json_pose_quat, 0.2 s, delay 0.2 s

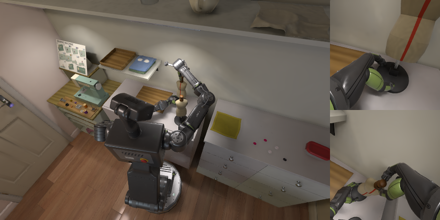R 628 -178 319, -1 0 -100, 97 -24 -1, 30, tips 15 24 124, 24 70 125, 7 69 126, -10 40 65, -22 39 59. L 618 -148 24, 25 -69 -67, -96 -26 -9, 61, tips 21 -11 125, 23 -86 125, 9 -87 125, -9 -41 65, -21 -40 58. Base. Camera -318 -268 1147, 58 16 -80, 17 -98 -7
{"right": {"position": [0.628, -0.178, 0.319], "rotation": [0.001, -0.788, -0.615, 0.004], "gripper": 0.030, "thumb": [0.015, 0.024, 0.124], "index": [0.024, 0.070, 0.125], "middle": [0.007, 0.069, 0.126], "ring": [-0.010, 0.040, 0.065], "little": [-0.022, 0.039, 0.059]}, "left": {"position": [0.618, -0.148, 0.024], "rotation": [0.210, 0.714, -0.571, 0.345], "gripper": 0.061, "thumb": [0.021, -0.011, 0.125], "index": [0.023, -0.086, 0.125], "middle": [0.009, -0.087, 0.125], "ring": [-0.009, -0.041, 0.065], "little": [-0.021, -0.040, 0.058]}, "base": [0.000, 0.000, 0.000]}

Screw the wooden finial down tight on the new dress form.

{"right": {"position": [0.629, -0.179, 0.318], "gripper": 0.020, "thumb": [0.015, 0.034, 0.124], "index": [0.024, 0.065, 0.125], "middle": [0.007, 0.063, 0.126], "ring": [-0.010, 0.040, 0.066], "little": [-0.021, 0.040, 0.059]}, "left": {"position": [0.617, -0.144, 0.013], "rotation": [0.209, 0.721, -0.569, 0.336], "gripper": 0.064, "thumb": [0.015, -0.008, 0.125], "middle": [0.006, -0.087, 0.125], "little": [-0.021, -0.040, 0.057]}}
